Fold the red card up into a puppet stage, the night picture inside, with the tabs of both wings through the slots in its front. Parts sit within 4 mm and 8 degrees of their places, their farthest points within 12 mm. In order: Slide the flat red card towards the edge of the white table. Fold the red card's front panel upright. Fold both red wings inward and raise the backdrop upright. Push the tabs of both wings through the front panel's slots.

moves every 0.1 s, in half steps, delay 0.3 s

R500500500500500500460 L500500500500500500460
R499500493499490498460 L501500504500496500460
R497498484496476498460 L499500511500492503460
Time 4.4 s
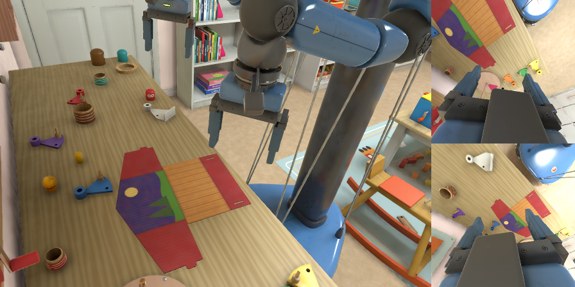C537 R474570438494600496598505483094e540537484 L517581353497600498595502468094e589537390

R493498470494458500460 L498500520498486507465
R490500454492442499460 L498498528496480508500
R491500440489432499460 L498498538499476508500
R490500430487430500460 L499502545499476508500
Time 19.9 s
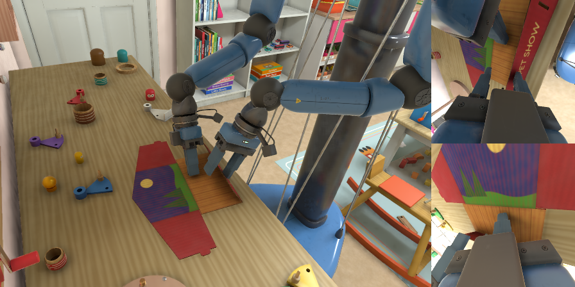C537 R494638398519588456464548580000e537563477 L508628387458589482582545535051e612565398

L490512495
L496510498
hold
hold
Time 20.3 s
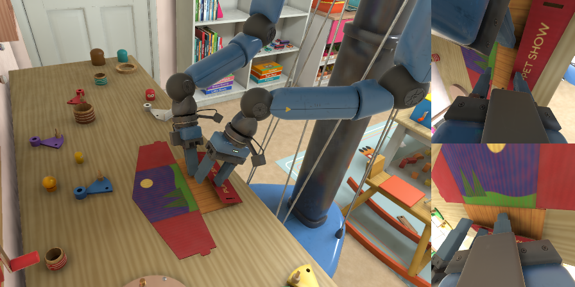C537 R494638398519588456464548580000e537563477 L503632384457588482581547535051e607565398

L500494500
L505486503
L515478505502500499500
L525474511502500496500
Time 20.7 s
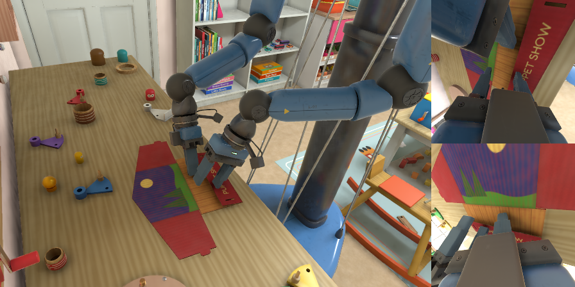C537 R494638398519588456464548580000e537563477 L503633384457588482581547534050e606565398

L530474514502500496500
L536476514502500496500
L536482514502500496500
L536484514503500495500
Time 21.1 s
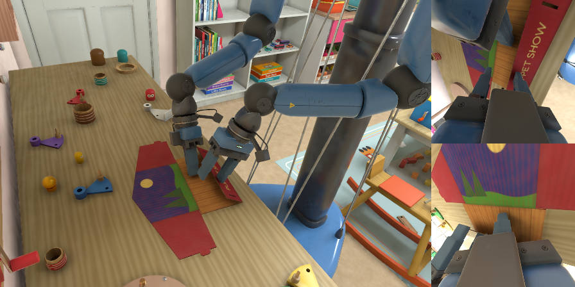C537 R494638398519588456464548580000e537563477 L507628386458589482582546535050e610565398

L534478516503500495500
L529472512502500496500
L516482507
hold
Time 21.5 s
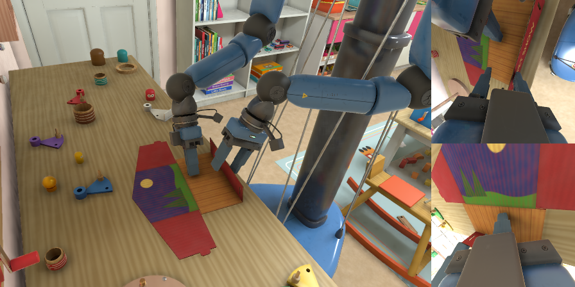C537 R494638398519588456464548580000e537563477 L515624389461591484583542535050e617565398

hold
hold
R504506505504500502500 L499490493504490499500
R502494506505502506540 L500478484511478501510
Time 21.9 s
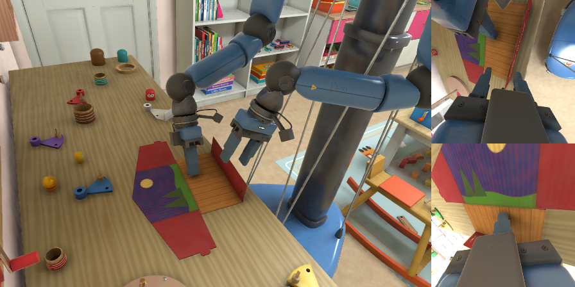C537 R494638398519588456463548580000e537563477 L519620391462591484584541536050e621564397

R497474505508502509540 L493476467515466503500
R488456508509502513540 L483480446520458504500
R467454520509502513540 L473490428521454506500
R449462533509504513540 L466500416520454504500
